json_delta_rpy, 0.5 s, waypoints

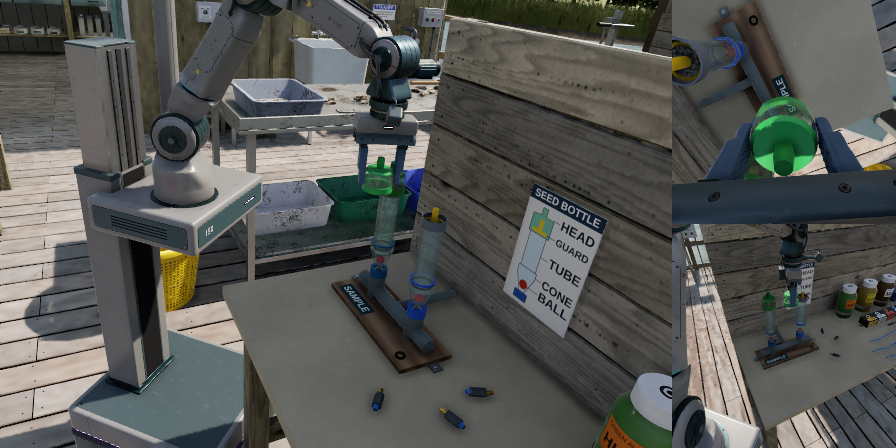R 569 -87 351, 0 0 -100, -90 -43 0, 57. Camera 760 -965 701, -26 85 -46, 94 33 8

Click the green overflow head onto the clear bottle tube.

{"arm": {"position": {"x": 110.1, "y": -13.5, "z": 21.0}, "rotation": {"roll": 0.0, "pitch": -0.3, "yaw": 0.1}, "grip": 0.45}}
